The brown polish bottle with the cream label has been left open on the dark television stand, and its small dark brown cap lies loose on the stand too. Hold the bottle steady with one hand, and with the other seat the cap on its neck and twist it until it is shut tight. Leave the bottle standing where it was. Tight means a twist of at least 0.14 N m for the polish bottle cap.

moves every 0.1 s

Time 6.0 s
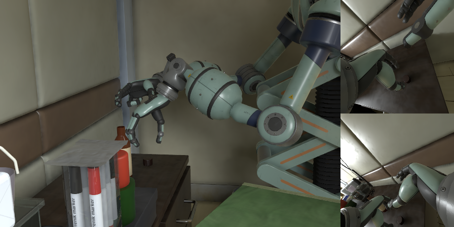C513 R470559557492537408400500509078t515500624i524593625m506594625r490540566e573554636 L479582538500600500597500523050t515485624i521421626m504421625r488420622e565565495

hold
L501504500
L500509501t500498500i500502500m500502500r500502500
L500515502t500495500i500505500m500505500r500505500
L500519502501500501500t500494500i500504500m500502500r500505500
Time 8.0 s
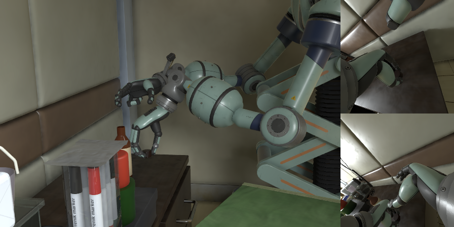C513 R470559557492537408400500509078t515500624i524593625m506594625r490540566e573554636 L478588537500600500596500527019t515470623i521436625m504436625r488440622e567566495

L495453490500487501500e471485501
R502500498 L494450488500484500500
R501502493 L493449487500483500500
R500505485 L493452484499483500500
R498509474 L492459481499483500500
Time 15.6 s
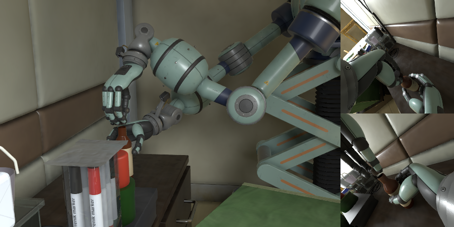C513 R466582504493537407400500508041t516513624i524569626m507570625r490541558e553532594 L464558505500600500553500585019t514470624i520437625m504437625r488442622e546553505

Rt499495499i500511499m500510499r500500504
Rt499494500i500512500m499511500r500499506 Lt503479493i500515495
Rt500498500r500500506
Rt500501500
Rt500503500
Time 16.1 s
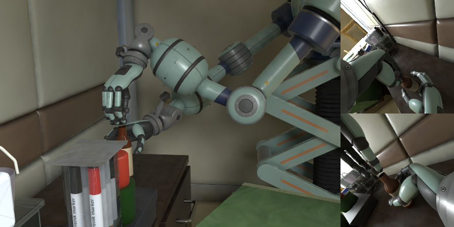C513 R466582504493537407400500508060t515507624i524583626m506583625r490540564e553532594 L464558505500600500553500585019t515470624i521437625m504437625r488442622e546553505

Rr500500501
hold
hold
hold
R507496501
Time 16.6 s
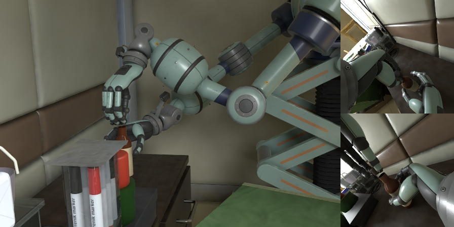C513 R466582504493537407400500508058t515510624i524583626m506583625r490540566e553532594 L464558505500600500553500585019t515470624i521437625m504437625r488442622e546553505

R508496501
hold
R508496502
R508495501
hold
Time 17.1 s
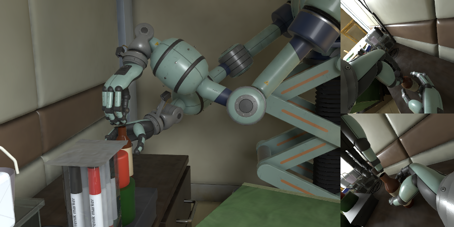C513 R467581504493537407400500508058t515510624i524583626m506583625r490540566e554533596 L464558505500600500553500585019t515470624i521437625m504437625r488442622e546553505

hold
Rt500502500
Rt500505500i500496499m500496500
Rt500506500i500495499m500495500
Ri500495500m500495500
Rt500504500i500495500m500495500
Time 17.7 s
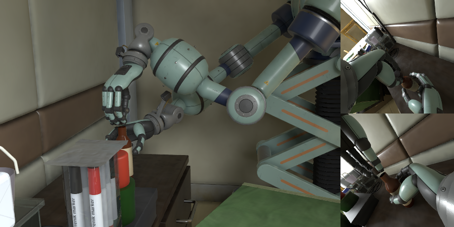C513 R467581504493537407400500508049t515515624i524579625m506579625r490540566e554533596 L464558505500600500553500585019t515470624i521437625m504437625r488442622e546553505

Rt500504500i500495500m500495500
Ri500496500m500495500
Rt500503500i500496500m500495500
Rt500499500i500496500m501500500
Ri500499500m500501500
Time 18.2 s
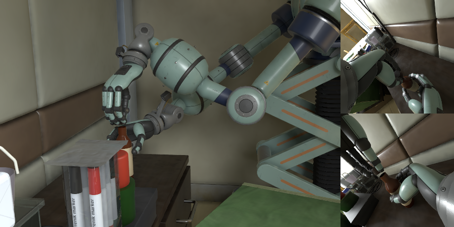C513 R467581504493537407400500508041t515517624i524572625m506573625r490540566e554533596 L464558505500600500553500585019t515470624i521437625m504437625r488442622e546553505

Rt500511499i499497500m500495499r500500499
Rt502526494i498491498m499488496r500500497
Rt503537489i498484496m499483494
R506498500t503535488i498483495m499482493r500500497
R506499499t503536488i498481495m500481493r500500497
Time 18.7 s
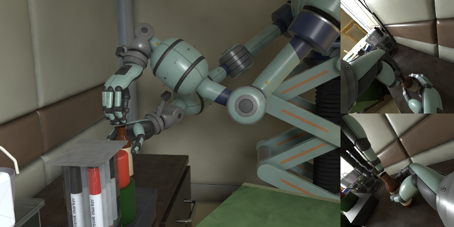C513 R467581504493537407400500508037t515520624i523572625m506572625r490540563e554533596 L464558505500600500553500585019t515470624i521437625m504437625r488442622e546553505

Lt504479493
Rr500500497
hold
Rm499482494r500501497
hold
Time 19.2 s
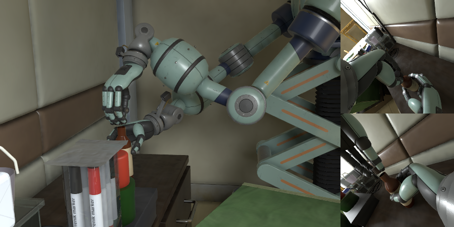C513 R467581504493537407400500508036t516520624i523571625m507571625r490541558e554533595 L464558505500600500553500585019t517471624i521437625m504437624r488442622e546553505

L502500500
Rr500501499 L504502500
L504505500t501479493
L502508499
Rt502537487r500501499 L501507499
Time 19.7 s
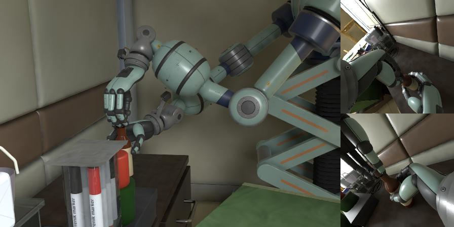C513 R467581504493537407400500508036t516520624i523571625m507571625r490542557e554533595 L465560505500600500553500585019t516471624i521437625m504437624r488442622e548554505

L501505500
hold
hold
hold
L501502499
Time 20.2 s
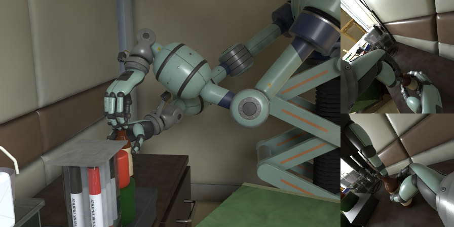C513 R467581504493537407400500508036t516520624i523572625m507571625r490543556e554533595 L465562505500600500553500585019t516471624i521437625m504437624r488442622e548555505

L501505499
L501506499
L501504500500502500500
L501502500500514500500
L501502500500527499500
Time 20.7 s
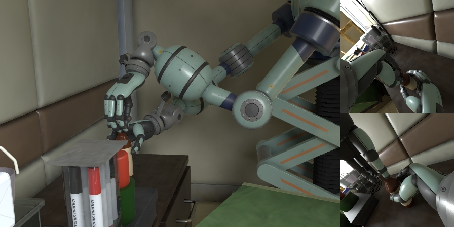C513 R467581504493537407400500508036t516520624i523572625m507572625r490543556e554533595 L465564505500600500559500581019t516471624i521437625m504437624r488442622e550556503

Rt501536487i499482495 L501502499500540499500
L502502499501549499500
L502502499501554499500t500479493
L502502498501555499500e506496456
L502502498501555500500
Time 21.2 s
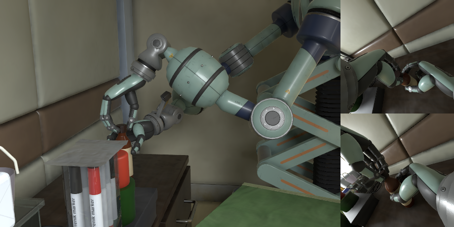C513 R467581504493537407400500508036t516520624i525571625m507572625r490543556e554533595 L466564506501600499600500509019t516471624i521437625m504438624r488442622e557558485

L502502498502555499500
L502501498502555499500
L501501497501554499500
L501501497501553500500e476476489
L501501497501549500500
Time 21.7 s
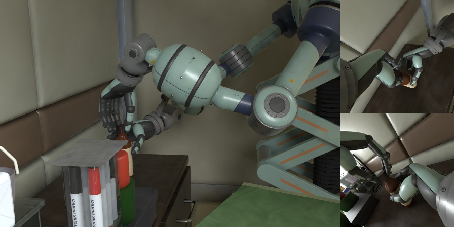C513 R467581504493537407400500508036t516520624i525571625m507572625r490543556e554533595 L466564505500600499571499430019t516471624i521437625m504438624r488442622e552549470

L501501498501542499500
L501501498501533499500
L501500498501519500500
L501500498500507500500
hold
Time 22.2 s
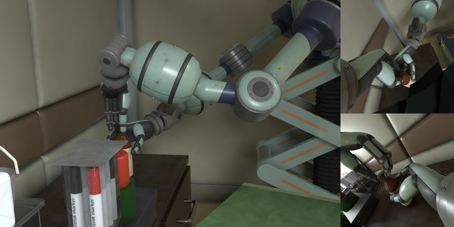C513 R467581504493537407400500508036t516520624i525571625m507572625r490543556e554533595 L466564505500600500521500402019t516471624i521437625m504437624r488442622e544541469

hold
Lt499484495i499512496m500505498
Lt500495499i500504499m500502500
L501501499500498500500t500501500i500499500m500499500
L501501499500496500500r500499500
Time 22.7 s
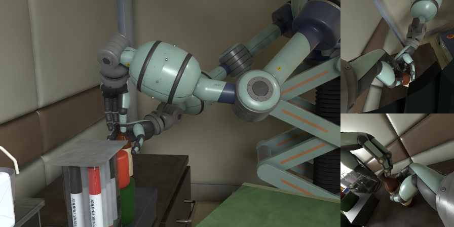C513 R467581503493537407400500508036t516520624i525571625m507572625r490543556e554533595 L466564505500600500522500402021t516472624i521436625m504437625r488442622e544542469

L501501498500494500500t500501500m500499500r500498500
L501500498499490500500i500499500m500499500r500498500
L501500499499480500500t500503500i500498500m500497500r500496500
L500500500499469500500t500506500i500493500m500493500r500492500
L501500500500458501500t499506500i499492500m500492500r500489500e519521508
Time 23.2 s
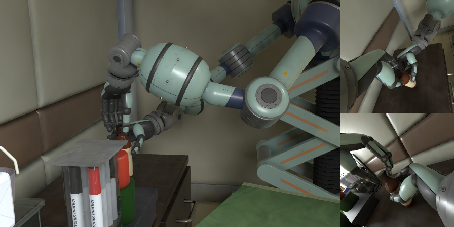C513 R467581503493537407400500508036t516520624i525572625m507572625r490543556e554533595 L466564504501600499543499410027t516474624i522432625m504433625r488438622e550546468

L501500501500450501500m500495500r500490500
L501500502500445501500i500499500
L500499502499445501500m500500501
L501499502499445501500e501516537
L501499502499445500500
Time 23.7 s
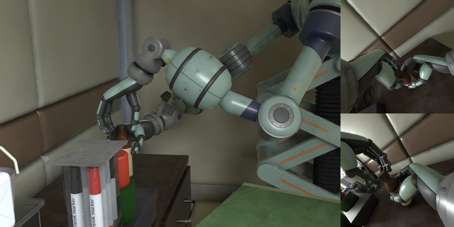C513 R467581504493537407400500508036t516520624i525571625m507572625r490543556e553533595 L466564505500600500599500490038t515479624i521427625m504427625r488427622e558557478

L500499502499444500500
L500498501498445501500
L500499501498445501500
L500499501499444500500
L500499502499447500500
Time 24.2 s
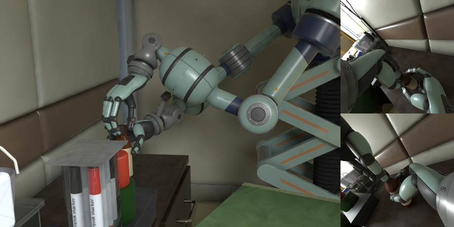C513 R467581504493537407400500508036t516520624i525571625m507572625r490543556e554533595 L466564505500600500569500572038t515479624i521427625m504427626r488427622e551557501

L500498501499450500500i500501500m500501500r500501500e476476551
L500498501499458500500t500497501i500505500m500505500r500504500e481475554
L501499503499477499500t500493501i500508500m500508500r500508500
L502500502499492499500t500490500i500510500m500507500r500510500
Lt500494500i500506500m500506500r500505500
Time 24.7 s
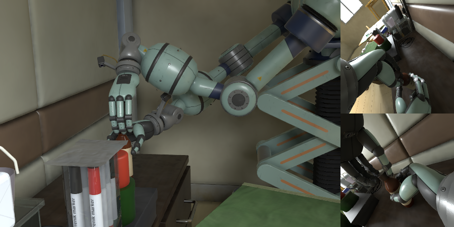C513 R467581504493537407400500508036t516520624i525571625m507572625r490543556e554533595 L465564505500600500508500600024t515474625i521435626m504434626r488434622e544549519

Lt500496499i500502499m500501499r500505500
Lt502478493i499511496m500505497r500504500
Lt504462483i499520492m500510495
L501499499500508500500t506456476i499526489m501513494
L501499499500518500500t506458477i499526488
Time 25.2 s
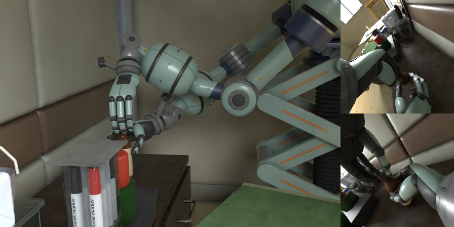C513 R467581503493537407400500508036t516520624i525571625m507572625r490543556e554533595 L465564505500600500512500599018t515469624i519436625m503436625r488440622e544550519

L501498500500517500500t506458477i500528487m501515494r500501500
L501498500500508500500t502459478i505530488m501514495
Lt499461480i503529488m501512495r500501500
Lt498465482i499524490m501511495
Lt498472488i501520493m501509496
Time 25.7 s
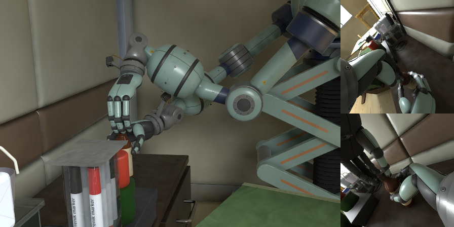C513 R467581503493537407400500508036t516520624i525572625m507572625r490543556e554533595 L466564505500600499527501596017t519468624i520435625m503438625r488441622e547553517

Lt499486496i500509498m501504499
Lt502500500i498500500m500501500
L501499499500498500500t502500500i499499500m500500499r500499500
L501499499500497500500i499499500r500498500e494495499
L501499500500495500500t501499499i499499500m500499500r500498500
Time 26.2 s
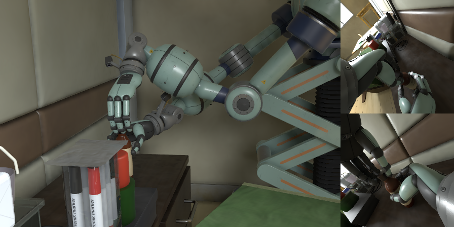C513 R467581504493537407400500508036t516520624i525572625m507572625r490543556e554533595 L466564505500600499525500597022t518472624i520434626m503436625r488440622e546552516

L500499500500492500500t501500499i499498500m500498500r500497500
L500499500500487500500t500504499i500494499m500494500r500493500
L501499499500488501500t499508500i500492500m500491501r500489500e491489512
Lt497508500i501494500m501494501r500490500
L501500500500498500500t497504500i501498500m501497500
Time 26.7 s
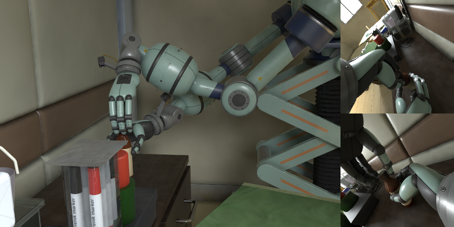C513 R467581504493537407400500508036t516520624i525571625m507572625r490543556e554533595 L465564505500600500509500600037t517479624i520426626m503428626r488429622e544549520

Li501501500
L501499500t499499501
hold
hold
L501499500500511500500t500498500i500503500m500502500r500503500e501504491
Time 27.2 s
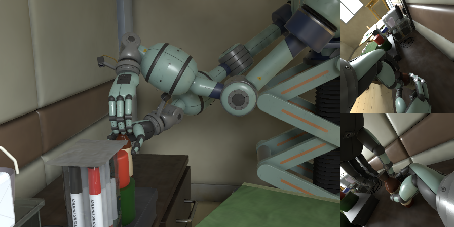C513 R467581504493537407400500508036t516520624i525572625m507572625r490543556e554533595 L465564505500600500508500600038t515480625i521427626m504427625r488427622e544549520

L501499500500520500500t500494500i500506500m500505500r500506500
L502500499500516500500t500491500i500509500m500509501r500509500
Li500506500m500510500r500505500
Lt500495500i500506500m500505500r500505500
Lt500492498i500505499m500502499r500505500
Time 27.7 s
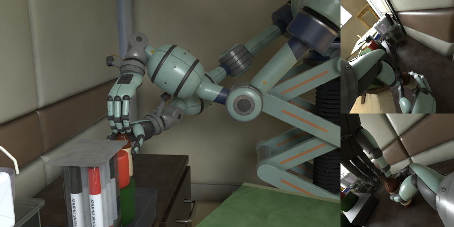C513 R467581504493537407400500508036t516520624i525571625m507572625r490543556e554533595 L466564505500600499527501596022t515473625i521435626m504437626r488436622e547553516

L500499499500502500500t502474490i499515495m500506497r500506500
L500500499500514500500t505460481i499523490m501511495
L501499499501529500500
L501499499501542499500t504463482i499524490m501512495r500502500e515514472
L501499499501551499500t504464483i498523490
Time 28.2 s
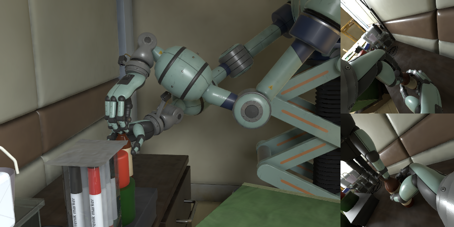C513 R467581504493537407400500508036t516520624i525572625m507572625r490543556e554533595 L466564505500600500560500580018t516469624i523437626m504437625r488442622e552557509

L501500499501556500500t503467486i497521492m500511496
L501500499501557500500t503471488i497518493m500510496
L501499499501558500500t502475490i498516494m500508497
L501499498502557499500t502478492i499514495m501507497
L501499498502557499500t501480494i499513496m501506498
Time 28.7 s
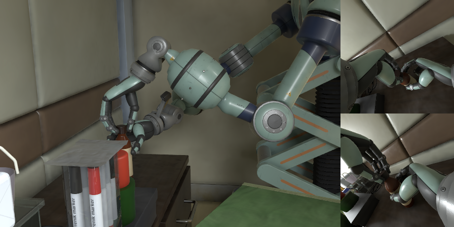C513 R467581504493537407400500508036t516520624i525572625m507572625r490543556e554533595 L466564505501600499600499492018t516470624i521436625m503438625r488443622e558560488

L501499498502557499500t500481494
Rt502536488i497482495m499483495 L501499497502557500500t500479493i499514495
L500499497502556500500
L500498498501550500500t500476492i499516495
L501498499501543499500t499473489i500519493m501507497
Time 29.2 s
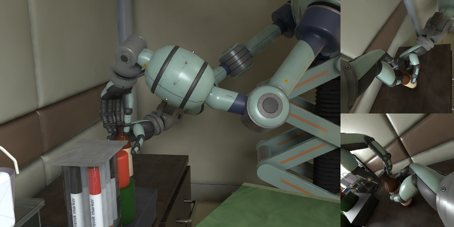C513 R467581503493537407400500508036t516520624i524572625m507572625r490543556e554533595 L466564505500600499548499412018t520470624i520435626m504438625r488443622e549548474

L501498499501533499500t497472489i500521493m501507497
L501498499501523500500t494474489
L502498499501512500500t492475490
L502498499500505500500
Rt501538486 Lt491477491i499521493
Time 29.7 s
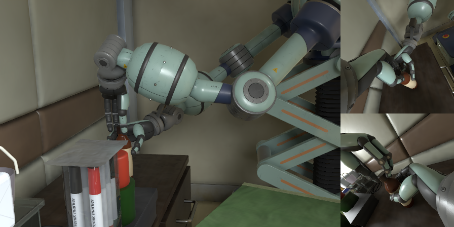C513 R467582503492537407400500508036t516519625i524570625m507571625r490543556e554533594 L466564505500600500515500401017t522468624i521434626m504438625r488443622e543542473

Lt490478491i499520493
Lt494484495i499515495m501505498
L501498500500500500500t497494499i500505499m500502500
L501498500500499500500t501500500i501500500m500499500
L502499500500498500500i500499500r500499500
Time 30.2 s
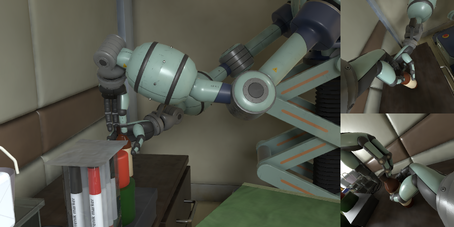C513 R467582503492537407400500508036t516519624i524571625m507571625r490543556e554533594 L465564505500600500515500401019t523470625i521433626m504438625r488443622e543542473

L502499500500497500500t499500500r500498500
L502499500500494500500t498501500i500500499m500499500r500498500
L502499500500490500500t498503500i500498500m500497500r500496500
L502499500500483500500t496508499i500495499m500492499r500492500e506509506
L501499501500475500500t495509499i500493499m501489499r500489500
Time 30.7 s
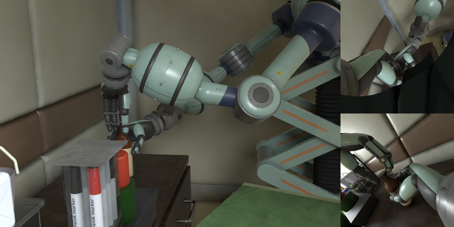C513 R467581503493537407400500508036t516520624i524571625m507571625r490543556e554533595 L466564504500600500527500404025t522472624i521430626m503435625r488439622e546545473

L501500501499465500500t495506500i500497500m501491500r500489500
L501500501499459500500t496497501i500503500m500501501r500504500
L501499501500463501500t497492501i500508500m500509501r500506500
L501499501500470501500t499492500i500511500m500512500e509513515
L501500500500482500500t500494500i500505500m500505500r500504500
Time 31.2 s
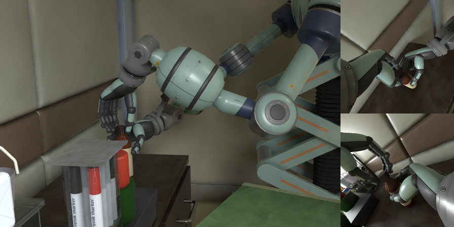C513 R467581503493537407400500508036t516520624i524571625m507571625r490543556e554533595 L466564505500600500580500441024t515472625i521433626m504434626r488436622e555554477

Lt500500499i500503500m500505500
Lt501490497i499506498m500502499r500504500
L501500500500502500500t503472490i499516495m500507497
L501500500500512500500t506458479i499525490m501511494
L501500499500522500500t507456476i499527488m501513494
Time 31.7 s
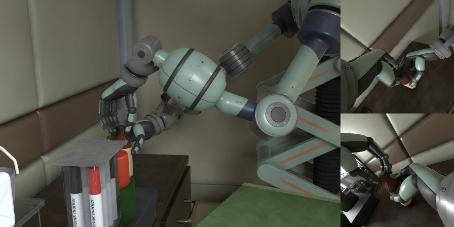C513 R467581504493537407400500508036t516520624i524571625m507571625r490543556e554533595 L466564505500600500583500444019t514469624i521434626m504437625r488440622e555554477

L501500499500529500500t506460479r500501500
L501499499501531499500t503468485i497525490m500510496
L501499500501526499500t501468485i498527490
L501499500500519500500t499466484
L502499500500511500500t497467484i500526490m501507497
